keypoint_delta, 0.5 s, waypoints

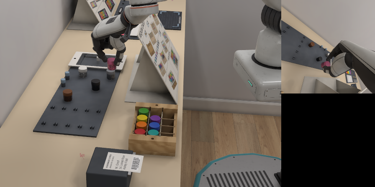R -88 697 1495, 8 95 30, -90 -6 42, 12, tips 21 44 177, 22 91 178, 9 64 89, -15 60 80, -31 59 72. Base. Camera 859, 1 49 87, 100 -2 0

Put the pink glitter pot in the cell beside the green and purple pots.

R572480398467499516485501492t501511497i501489497m500500500r500500500l501500501 B500499500
